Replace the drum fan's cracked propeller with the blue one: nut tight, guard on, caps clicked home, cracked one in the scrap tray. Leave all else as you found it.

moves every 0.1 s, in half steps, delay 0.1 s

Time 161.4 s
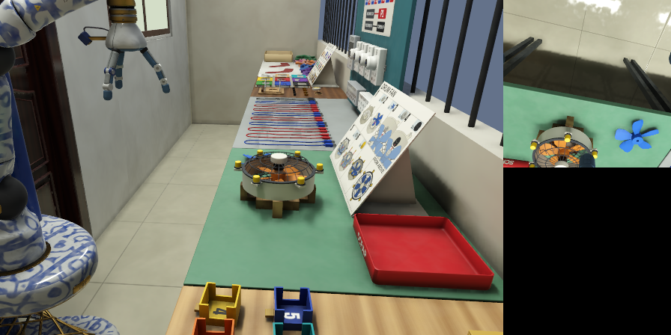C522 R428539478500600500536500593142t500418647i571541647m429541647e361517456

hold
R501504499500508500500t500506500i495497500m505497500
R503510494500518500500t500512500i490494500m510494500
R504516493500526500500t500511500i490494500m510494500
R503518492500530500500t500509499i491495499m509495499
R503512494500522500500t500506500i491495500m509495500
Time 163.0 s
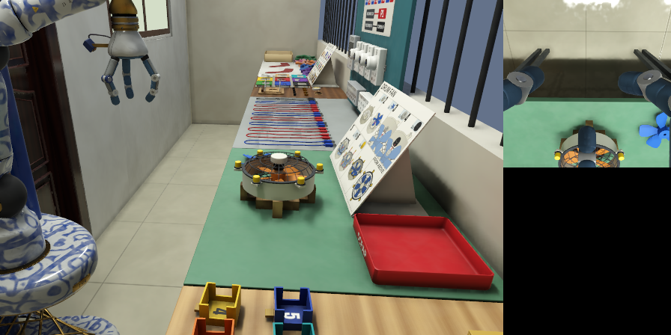C522 R429543476500600500555500584061t500454647i530517647m470517647e358515455

Rt500512500i489494500m511494500e487474498
Rt500512500i489493500m511493500e486470497
Rt500513500i495497500m505497500e484466498
Rt500513500i495497500m505497500e484462498
Rt500513500e484460498
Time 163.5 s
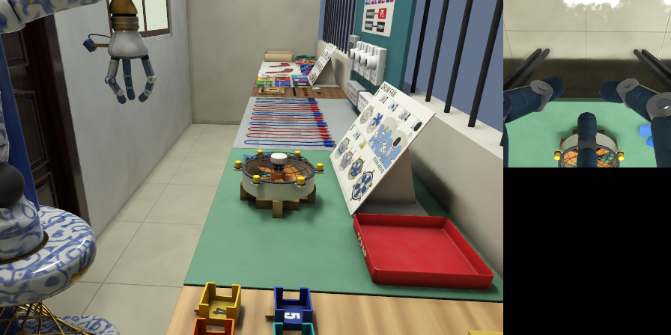C522 R429543476500600500555500583030t500473647i518511647m482511647e355506454

R500500500t500507497i488493495m512493495e486458497
Rt500502500i498499500m502499500e486458497
Rt500502500i501500500m499500500e487458498
Re489456497
Re490456498
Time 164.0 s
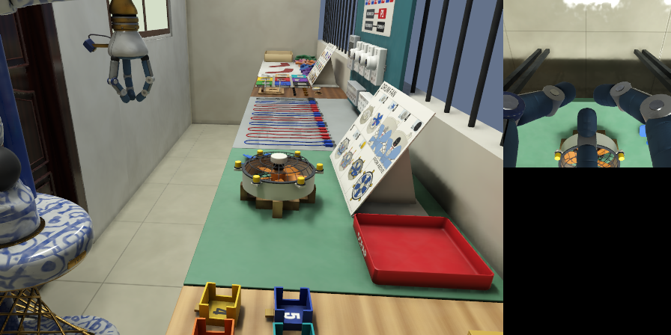C522 R429543476500600500555500584019t500481646i515508646m485508646e352495454

Ri501501500m499501500e492456500
Re493456499
Re494456497
Re496456499
Re497456500
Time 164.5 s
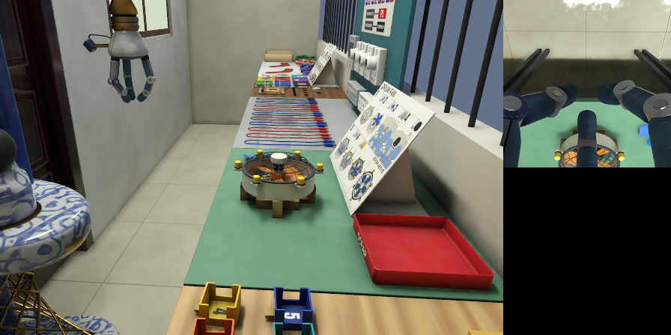C522 R429543476500600500555500584020t500482646i516509646m484509646e351483454

Re497460500
R500498500e497466500
Re497472500
Re499476499
Re500480500
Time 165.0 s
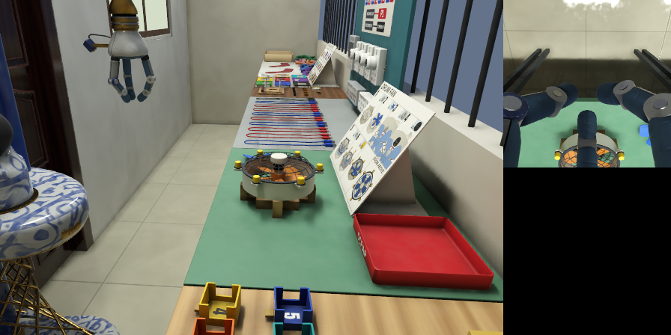C522 R429543476500600500555500584020t500482646i516509646m484509646e351475454

hold
R500496500e499490499
Re499494499
R499498499
hold
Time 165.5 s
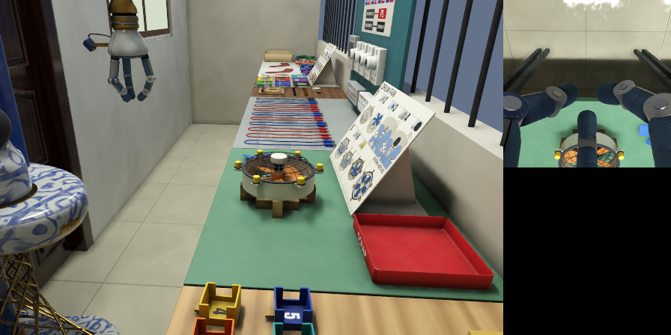C522 R429543476500600500555500584020t500482646i516509646m484509646e351472454

hold
hold
B502500500
B507501500
B514501500
R503500500 B521502500
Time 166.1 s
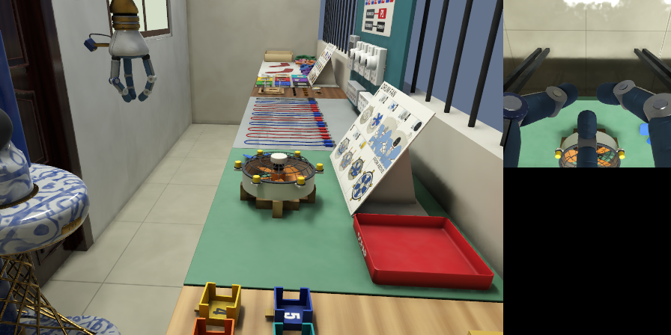C522 R432542475500600500555500584020t500482646i516509646m484509646e354472453

B527502500
B533503500
B537503500
B542504500
B545504500
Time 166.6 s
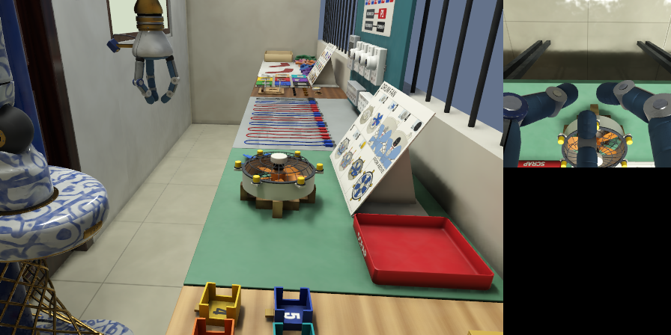C522 R449542470500600500555500584020t500482646i516509646m484509646e371472448

B547504500
B550504500
B550505500
B550505500
B549504500
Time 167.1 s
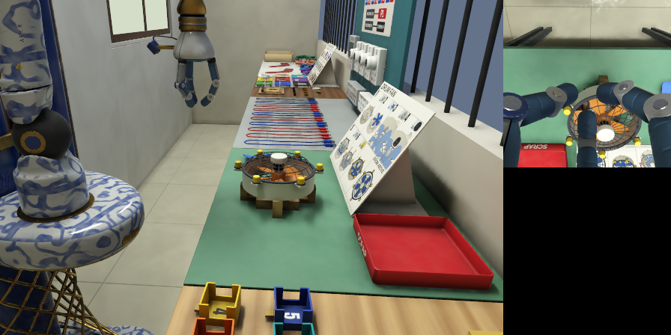C522 R474542464500600500555500584020t500482646i516509646m484509646e396472441

B547504500
B542504500
B539504500
B534503500
B529502500
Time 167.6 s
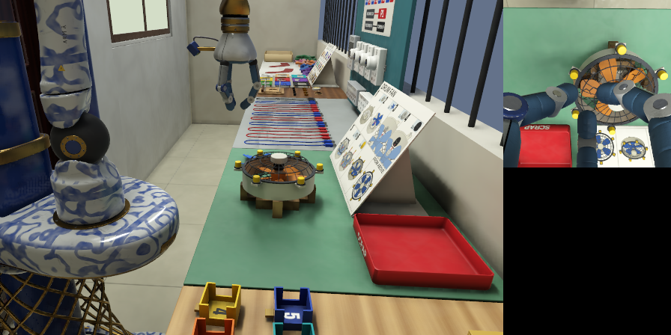C522 R495542458500600500555500584020t500482646i516509646m484509646e417472435

B523502500
B516501500
B509501500
hold
hold
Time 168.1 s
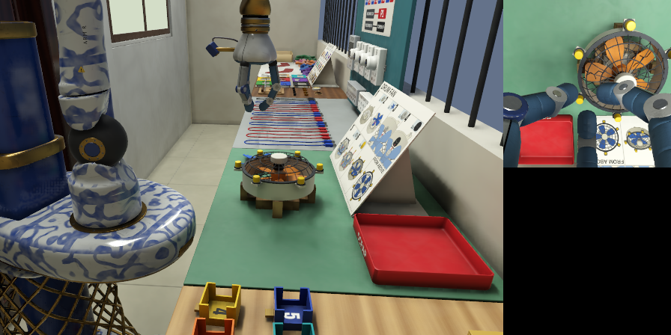C522 R503542455500600500555500584020t500482646i516509646m484509646e424472433

hold
hold
hold
R500520497
R501542496
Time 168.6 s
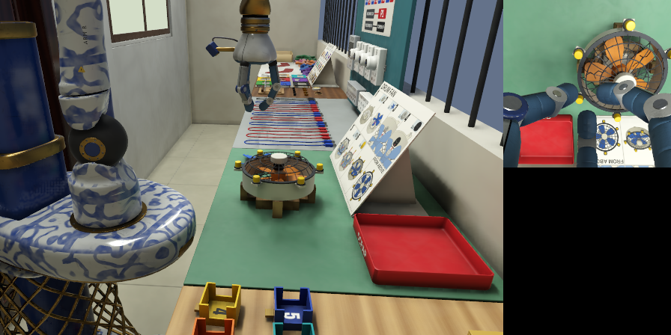C522 R502544455500600500555500584020t500482646i516509646m484509646e425472433

R503564494
R504576493
R503582492
R503578492
R501562496
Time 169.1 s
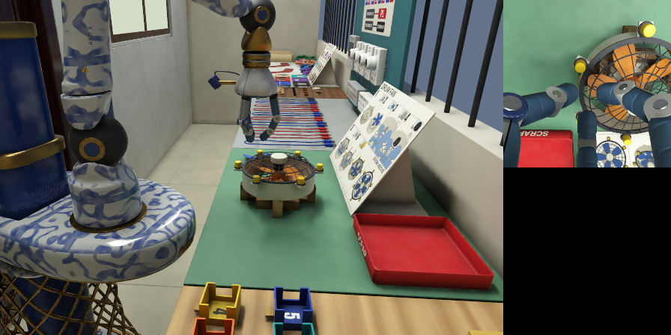C522 R503564454499600500555501584020t500482646i516509646m484509646e430473434

R501544499
R500524500
hold
R499500499
hold
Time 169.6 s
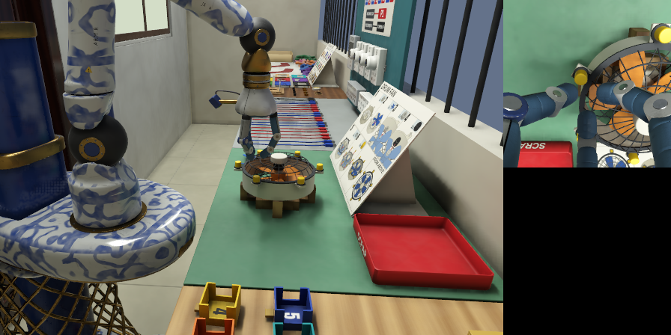C522 R503570453500600500555500584020t500482646i516509646m484509646e432473434

R501502499
R503520494
R504540490
R506552489
R504552490
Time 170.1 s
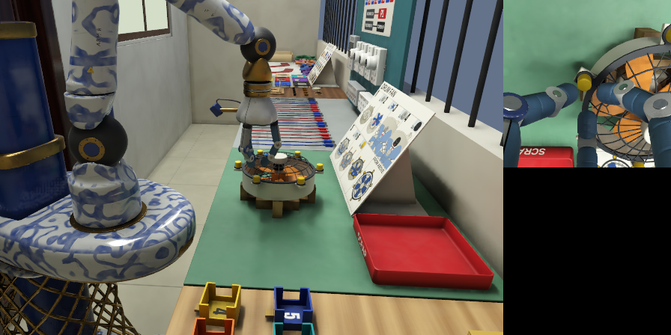C522 R504577452500600500555500584020t500482646i516509646m484509646e436473434

R501542493
R500528497
R500514500
hold
hold
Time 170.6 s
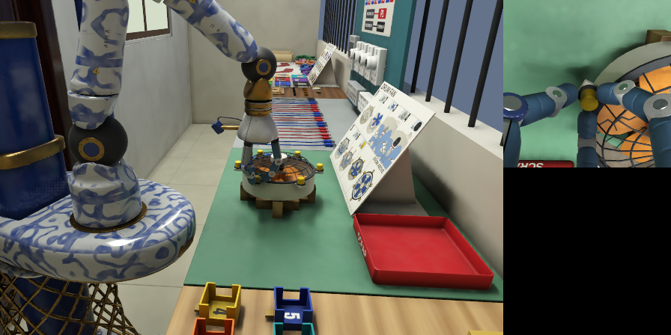C522 R505584451500600500555500584020t500482646i516509646m484509646e440474435

Rt500502500i498499500m502499500
Rt500504500i496498500m504498500
Rt500504500
Rt500504500i500499500m504498500
Rt500504500i501500499m504498500
Rt500501500i498499499m501499500
Rt500505497i490495496m507496496
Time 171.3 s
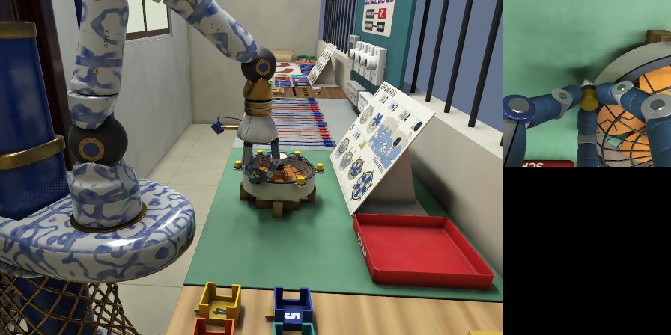C522 R505584451500600500555500584012t500487646i513508647m489507647e440474435

Rt500508495i485492493m511493493
Ri487492493m511494493
hold
Ri488493494
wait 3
R499486499
R501472499
R511462492
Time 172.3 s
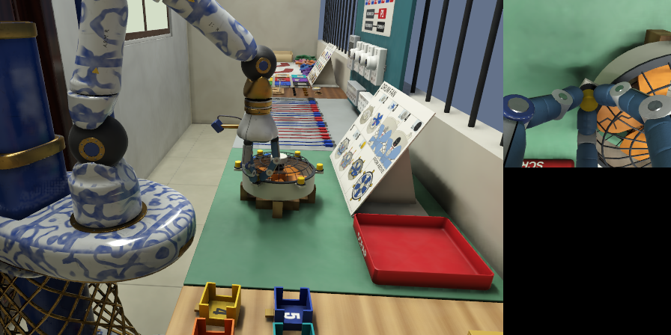C522 R505581451500600500555500584011t500487646i513508647m489506646e438474435

R527462482
R550474465
R568492453i488493493
R581512443m510496494
R580528441t500509496i486492492m512495494
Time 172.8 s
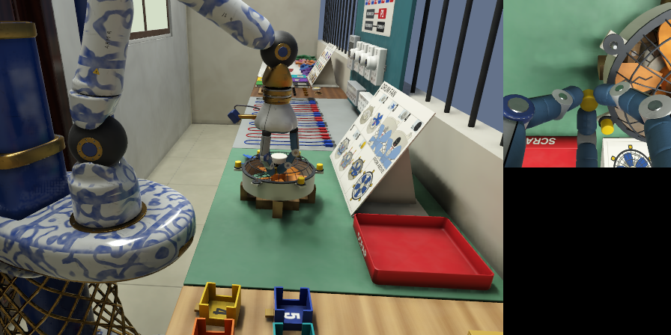C522 R518577441499600500555500584011t500487646i513507647m489506646e447476433

R575542446t500510495i485491491m513494493
R571556450500500497500t500511494i483490490m515493492
R563570455
R551580464
R534584478
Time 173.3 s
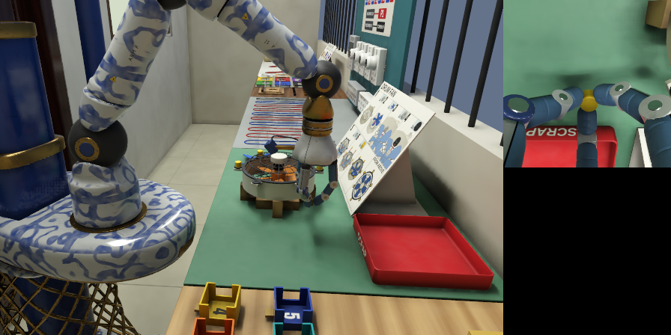C522 R536592428499600500555500584010t500488646i513507646m490506646e468485430

R521584487
R509566494
R501546499
R500522500
hold
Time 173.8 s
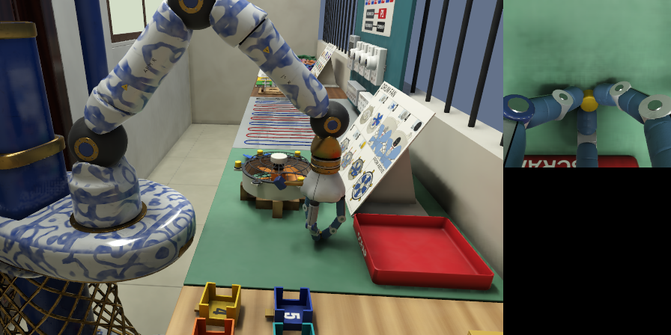C522 R539607426500600500555500584010t500488645i513507646m490506646e477491428

R499500501
hold
Rt500508496i487493493m511495494
Rt500503499i495498498m504498498
Rt500499500i501500500m499500500
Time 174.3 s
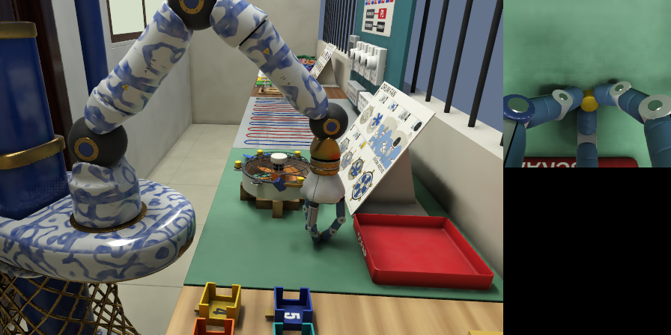C522 R538607427500600500555500584011t500487646i513507647m489506646e476491428

Rt500499500i501501500m499501500
Rt500498500i502501500m499501500
Rt500498500i502501500m499501500
Rt500495500i505503500m495503500
Rt500495500m495503500
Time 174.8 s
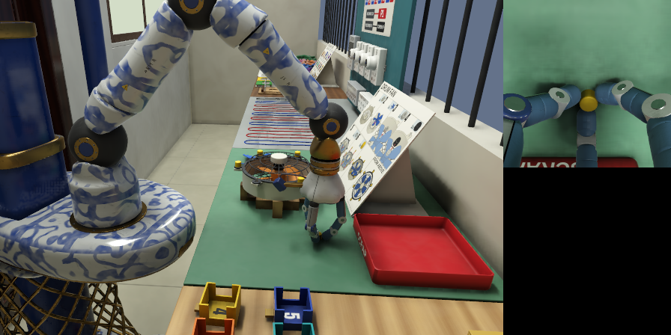C522 R538607427500600500555500584017t500484646i516509646m486507646e476491428

Ri505503500m496503500
Rt500498500
R500496500i502502500
R500478500i500501500
R501456501t500502500i498499500m502499500
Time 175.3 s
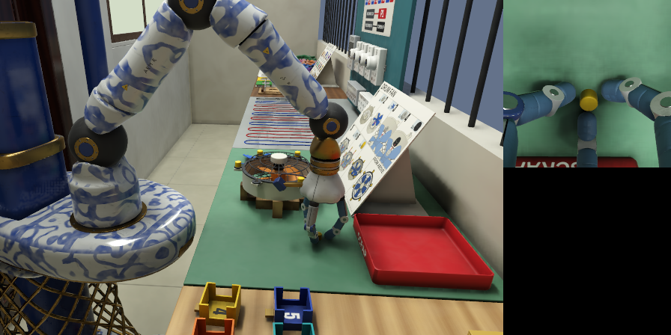C522 R538606427500600500555500584027t500480646i520512646m482510646e476491428

R503430509i496498500
R503414520
R502412537i499499500
R507416552t500505498i495497497m506496497
R509424567t500501500i499499500m501500500
